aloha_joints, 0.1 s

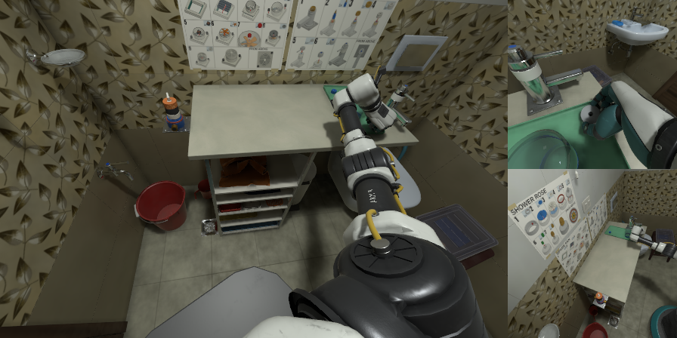R joints 46 55 44 -8 -93 132, 338 -827 31, 18 -51 -84, -94 -34 0, 23, tips 15 20 124, 15 73 125, 6 44 70, -10 40 61, -21 39 56. Torso joints 235. Base. Head -34 45. Camera 124 -52 474, 48 -39 -78, -55 -83 7
[0.798, 0.953, 0.771, -0.136, -1.615, 2.299, 0.24, 0.015, 0.020, 0.124, 0.015, 0.073, 0.125, 0.006, 0.044, 0.070, -0.010, 0.040, 0.061, -0.021, 0.039, 0.056, 0.235, 0.000, 0.000, 0.000, -0.594, 0.787]

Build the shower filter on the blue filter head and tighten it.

[0.633, 1.063, 1.053, 0.049, -1.734, 2.276, 0.09, 0.016, 0.035, 0.121, 0.016, 0.059, 0.122, 0.006, 0.044, 0.067, -0.010, 0.040, 0.058, -0.021, 0.039, 0.054, 0.235, 0.000, 0.000, 0.000, -0.594, 0.787]
